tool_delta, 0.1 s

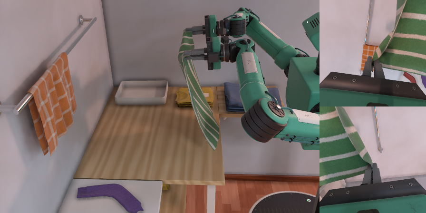R 97 498 1460, -99 7 11, -7 -100 1, 2. L 74 501 1197, -99 6 11, 6 100 0, 7. Base. Camera 1807, -3 51 86, 100 6 0

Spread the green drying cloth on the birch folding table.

R500501499500500500498 L500499499500500500497 B500500500
